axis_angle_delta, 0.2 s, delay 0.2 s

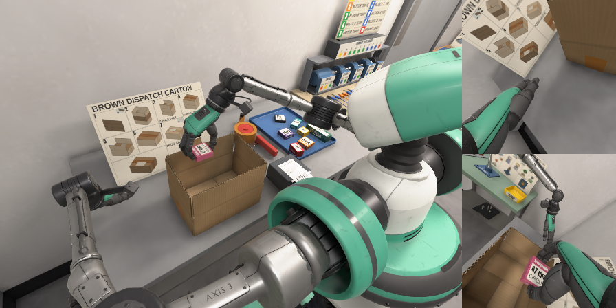R 458 218 227, -1 -1 -100, 4 100 -1, 49, tips 15 13 124, 24 77 125, 6 77 126, -10 43 56, -22 41 51. L 461 499 82, -21 10 -97, -90 37 23, 30, tips 55 -104 74, 27 -144 97, 5 -153 102, -17 -145 97, -39 -123 85. Base. Camera -10 469 692, 59 -46 -66, -56 -82 7

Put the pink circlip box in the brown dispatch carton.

right position: -0.4 1.1 -0.7; rotation: 0.46 -0.02 0.89 1.0; gripper: 3.4; thumb: 0.1 2.1 -0.4; index: -0.1 -1.0 -0.2; middle: -0.1 -1.1 -0.2; ring: 0.0 0.0 0.0; little: 0.0 0.0 0.0
left position: 0.0 0.0 0.0; thumb: 0.0 0.0 0.1; index: 0.0 0.1 0.1; ring: 0.0 0.0 0.0; little: 0.0 0.0 0.0
base: 0.0 0.0 0.0
